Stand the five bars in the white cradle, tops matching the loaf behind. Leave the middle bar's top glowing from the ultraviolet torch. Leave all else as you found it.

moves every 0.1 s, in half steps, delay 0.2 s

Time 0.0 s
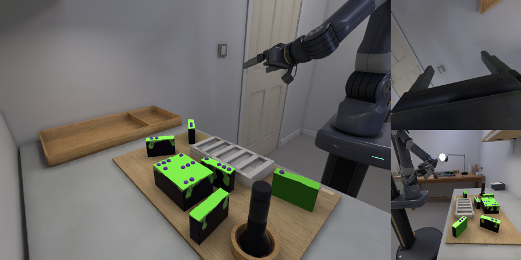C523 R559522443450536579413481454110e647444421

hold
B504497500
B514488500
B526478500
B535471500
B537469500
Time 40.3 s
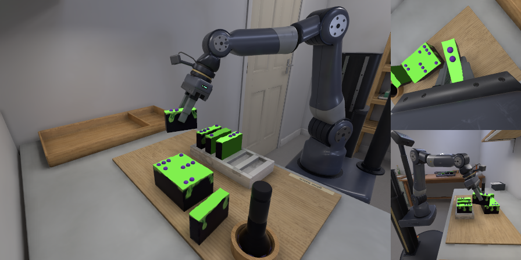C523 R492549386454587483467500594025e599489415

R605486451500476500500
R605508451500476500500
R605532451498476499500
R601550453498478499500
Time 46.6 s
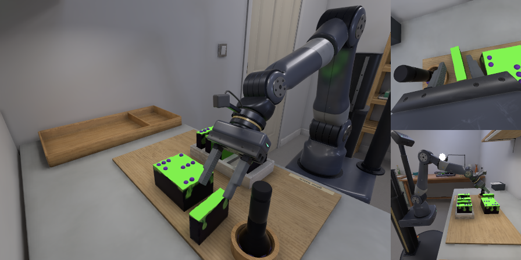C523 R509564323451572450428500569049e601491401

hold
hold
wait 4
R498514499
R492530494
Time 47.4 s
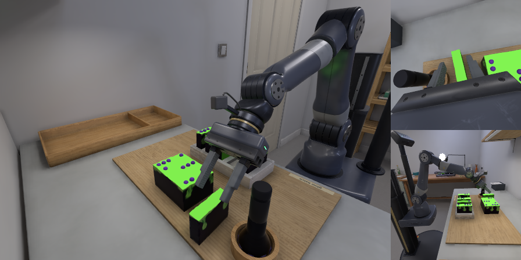C523 R508564322451571449428500569049e599491400

R487544491
R485548490498500499484
R489544492
R490534493500502500500
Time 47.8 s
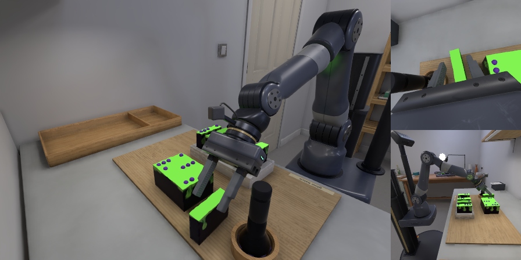C523 R506570321451571449428500569049e596493397

R495518497
R500504500500500500500
hold
R502498501500500500488
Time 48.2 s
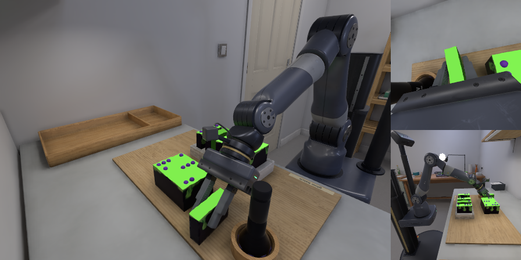C523 R504578319451571449428500570033e592496394

hold
hold
hold
hold
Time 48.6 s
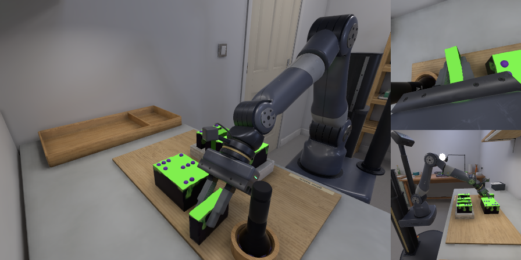C523 R504578319451571449428500570025e592496394

R500500503500500500494
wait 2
R500488503
R503474507
R511448520
R520426538500502500500
R533412565500504500500
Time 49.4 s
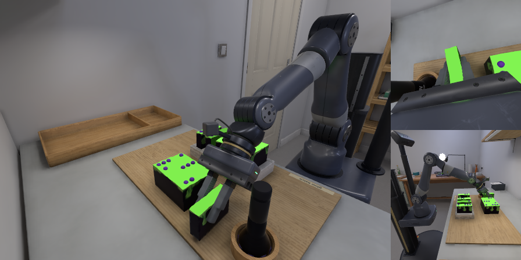C523 R504574320451571449428500570025e593495395

R542408583
R548418595499504502500
R552436600500506500500
R552462600
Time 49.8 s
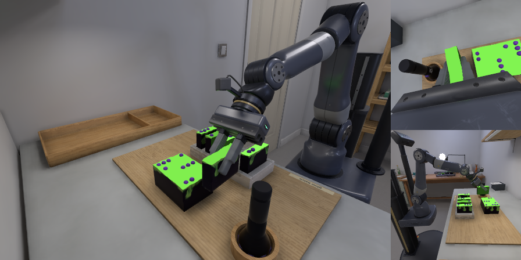C523 R512556334450571450430500571025e606488406

R551482599500504500500
R547504596500506500500
R543518589
R532538569502502501500
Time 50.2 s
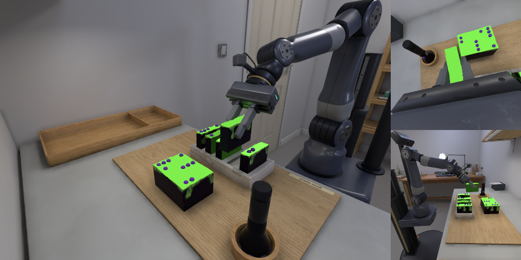C523 R523549356448570452432500574025e624484420

R522552545502502501500
R511560522500502500500
R503560510
R500546503
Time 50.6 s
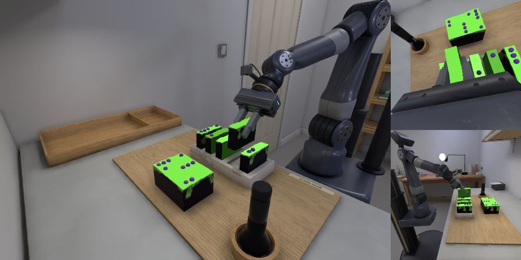C523 R529558369446570453434500575025e634484424

R499526502
R499512502
hold
R502498501
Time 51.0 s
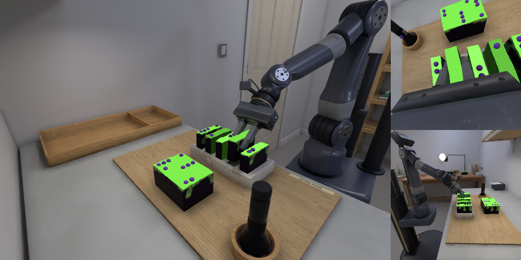C523 R529566370446570453434500575025e631484423

hold
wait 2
R500500497
hold
hold
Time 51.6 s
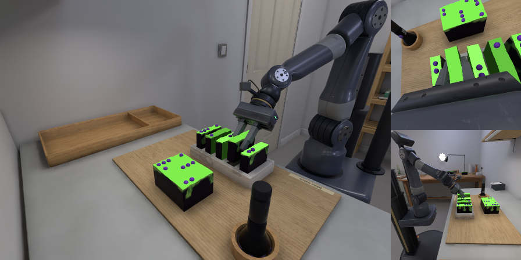C523 R529566370446570453434500575025e630484422

hold
R500500500
R500506500500502497500
R500510500
R500510500
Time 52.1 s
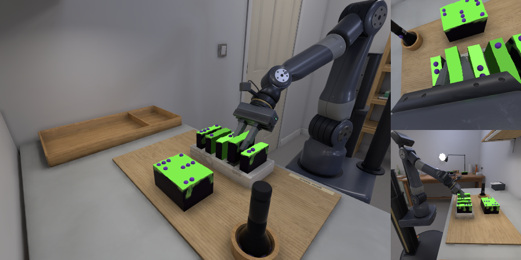C523 R529567369446570453434500575025e630484422

R500510503
R499510502
R499510502
R500510500
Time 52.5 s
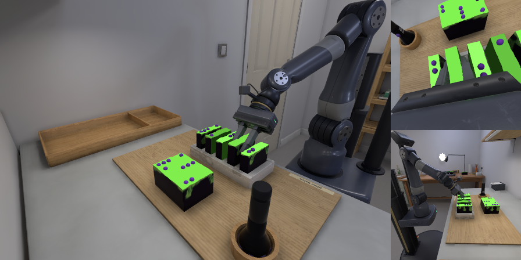C523 R529569369447571453435501576025e629484422

R500508500
R500508500
hold
R500500500
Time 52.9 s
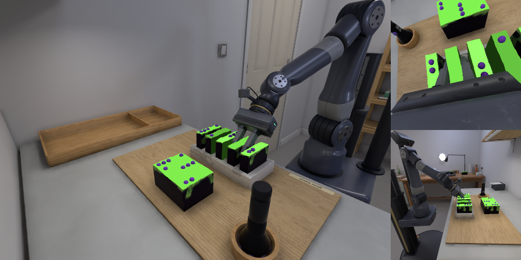C523 R529571369447571454435501576025e627484421

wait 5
R500500500500500500510
R500500500500500500504
hold
hold
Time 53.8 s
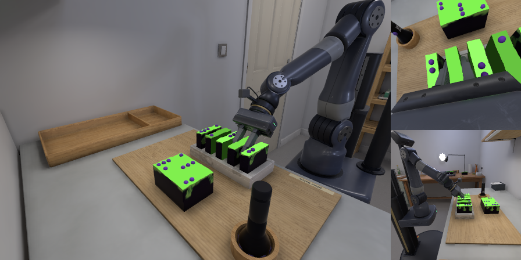C523 R529571369447571453435501576029e627484421

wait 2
R500486500
R500470500
R500448497500496500500
R496436488500490500500
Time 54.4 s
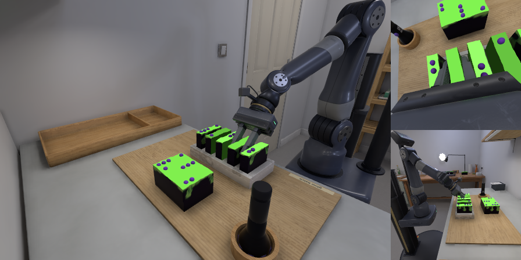C523 R529569369447571453435501576029e628484422

R494448467500474500500
R492470448500458500531
R489492432499444502500
R487506420499434502500
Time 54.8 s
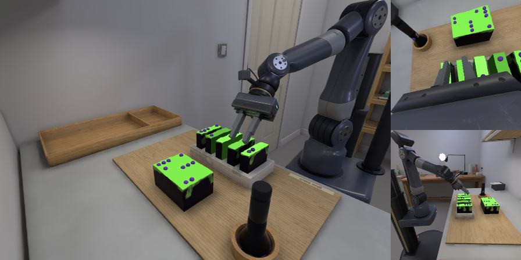C523 R528558364454571447425501566029e630484422

R487510418499430502500
R489510419499430502500
R490510420497432500500
R489512422497430500500
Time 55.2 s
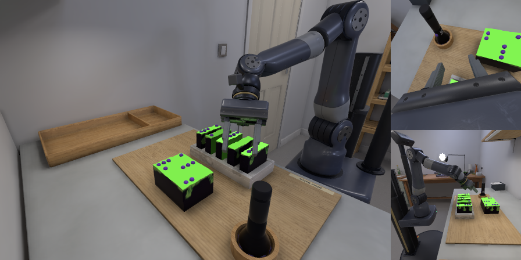C523 R526559347484571431403500523060e612486416

R489512424499430502500
R490510427500432500500
R491508435498438499500
R491506443497442500500
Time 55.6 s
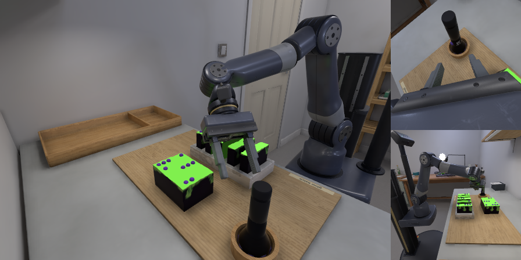C523 R523562329522570432405500470060e588495404

R494504457497458500500
R498502474500476500500
R500498490499488502500
hold
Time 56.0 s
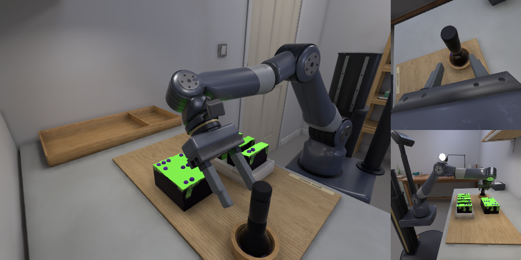C523 R522564318546570445422501437060e570512391

hold
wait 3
R503496502
hold
hold
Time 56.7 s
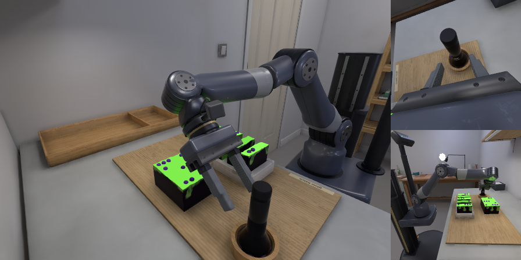C523 R521564317547570446425500434060e568515389

hold
R506508495
R512518486
R519526479501500498500
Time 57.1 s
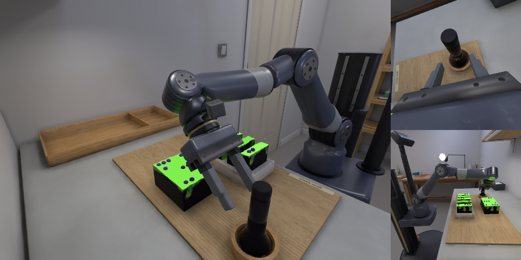C523 R522564317547570446425500434060e569515389

R523528474
R520526478
R515520481
R509510491
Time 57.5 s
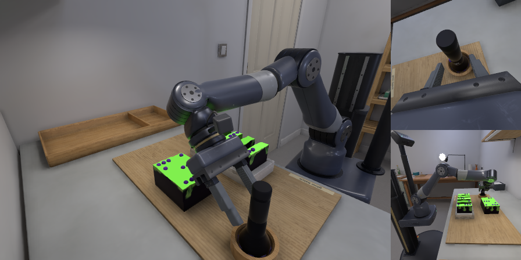C523 R525569313548570446425501434060e570515387

hold
hold
R502498501500500500469
hold
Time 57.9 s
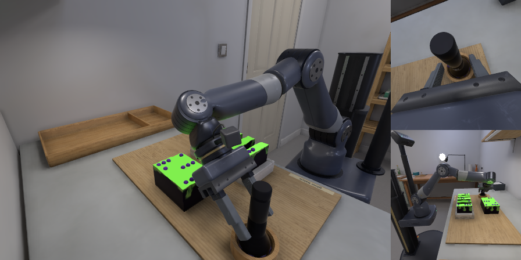C523 R527572310548570446425501434060e570515386

hold
hold
hold
hold
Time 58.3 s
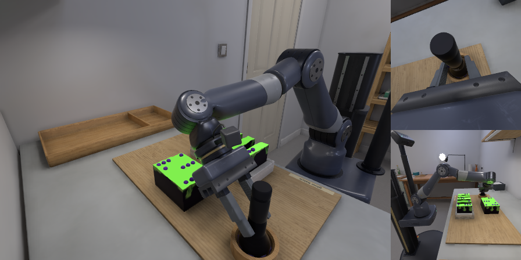C523 R527572310548570446425501434037e570515386

hold
R500498503500500500495
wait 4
R502490501
R502480501
R503462502
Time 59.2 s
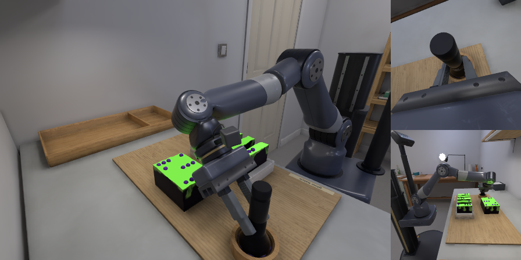C523 R527572310548570446425501434032e570515386

R502448504
R502436504
R504432508500504500500
R510430524499510502500
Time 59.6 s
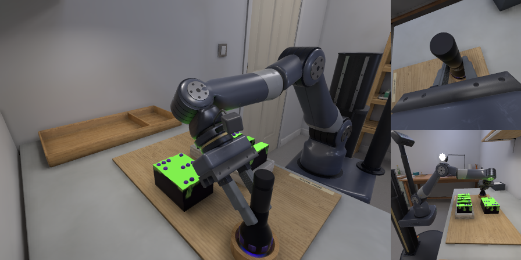C523 R527565310548570446425501434032e571514386

R517432546497516500500
R516432567498522499500
R511434586501528498500
R498440594500532500500
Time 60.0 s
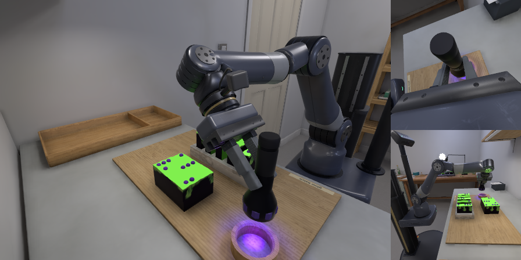C523 R529551315543570443420500440032e577506392

R487448596500534500500
R473466591500534500500
R464480590500534500500
R460492589500532500500
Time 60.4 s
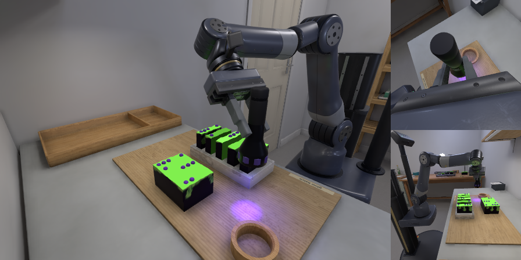C523 R529538335529569434408501461032e590494406

R461498587500532500500
R466500591502534501500
R477498592502534501500
R502498584500532500500
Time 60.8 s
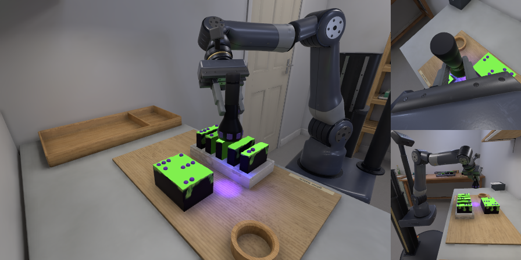C523 R520535354511569429401501485032e596490415

R522500574500528500500
R526498550501520498500
R520498527501512498500
R512500511
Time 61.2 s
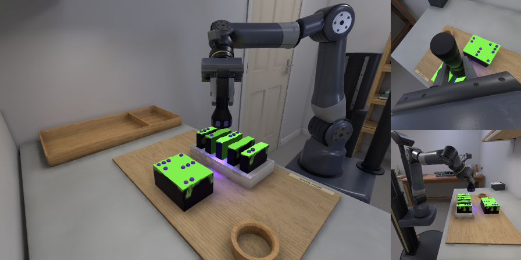C523 R519535373493569428400500509032e607486421

hold
hold
hold
R500498500
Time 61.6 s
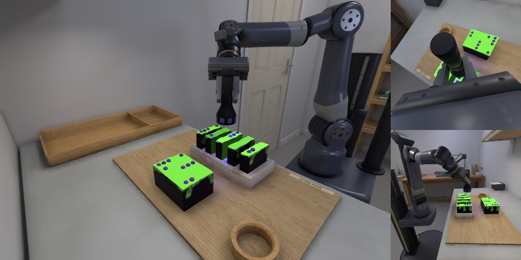C523 R522535377490570429401501515032e612485421

hold
R502498501
hold
R503498502
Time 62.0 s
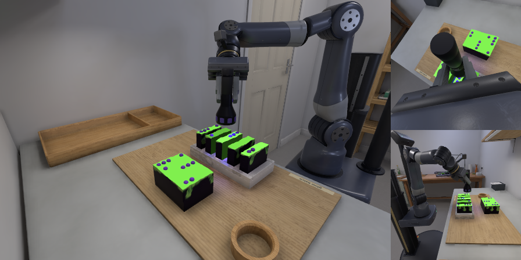C523 R522535376490570429401501515032e612485421

hold
hold
R502498501
R503498502
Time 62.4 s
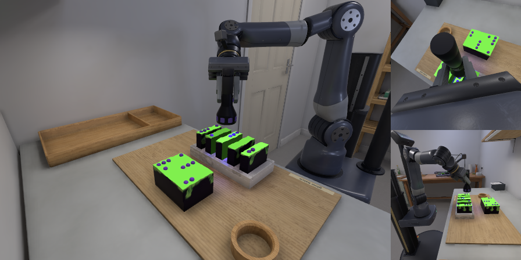C523 R522535377490570429401501515032e612485421

hold
R503498502
R502500504
R502500504
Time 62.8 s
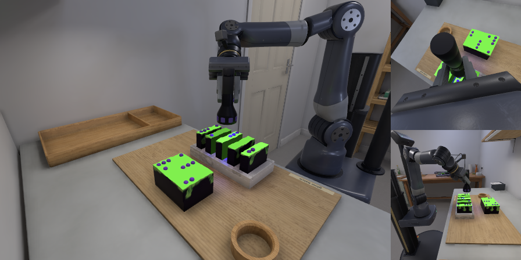C523 R523535377490570429401501515032e613485421

hold
R503498502
hold
hold
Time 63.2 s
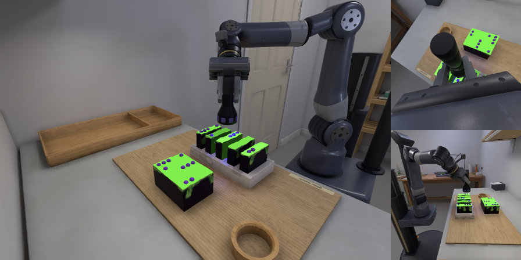C523 R523536377490570429401501515032e613485421

R502498501
R503498502
hold
R503498502
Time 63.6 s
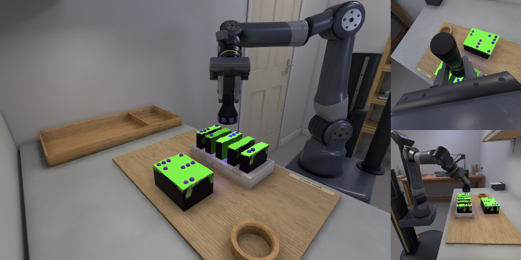C523 R523536378490570429401501515032e613485421

hold
R502498504
hold
hold
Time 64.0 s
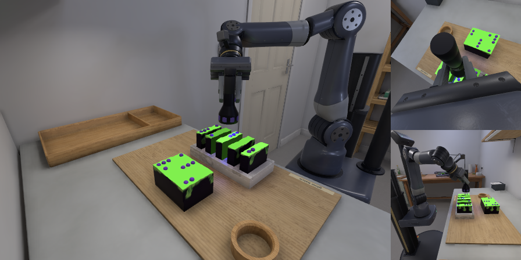C523 R524535378490570429401501515032e614485422

R502498501
R503498502
hold
R503498502
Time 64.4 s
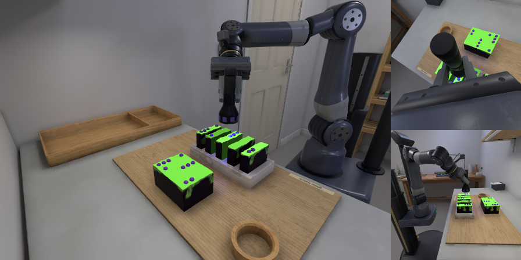C523 R524535378490570429401501515032e614485422

hold
hold
R500500503
R503500502
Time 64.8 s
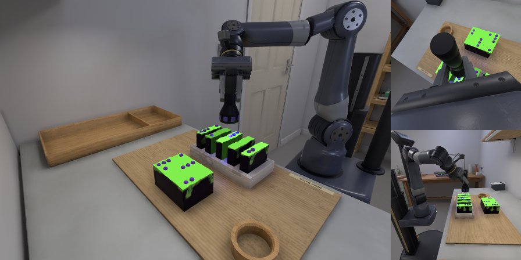C523 R524535379490570429401501515032e615485422

R503498502
R503498502
hold
R503498502
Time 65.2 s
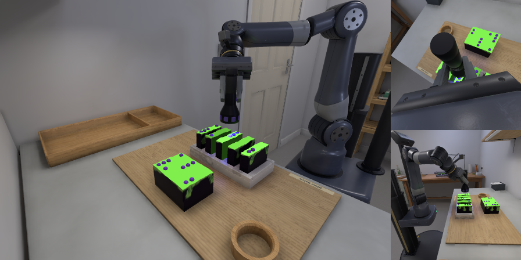C523 R525535379490570429401501515032e615485422

hold
hold
R502500501
R503500502
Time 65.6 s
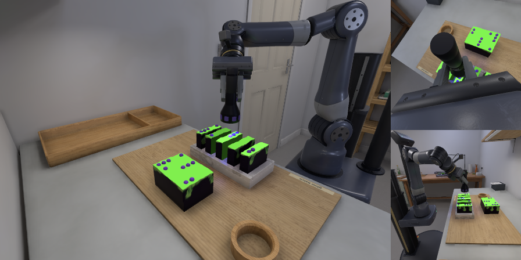C523 R525535379490570429401501515032e615485422

R502498504
hold
R502498501
R503498502
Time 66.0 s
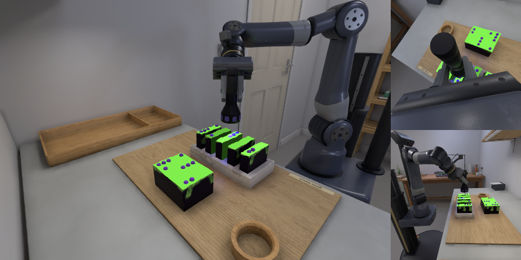C523 R526535380490570429401501515032e616485422

R503498502
R503498502
hold
R503498502
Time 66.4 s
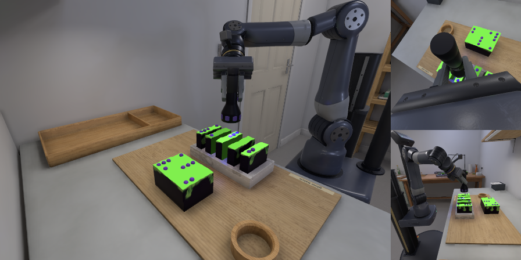C523 R526535380490570429401501515032e616485422

hold
hold
hold
hold
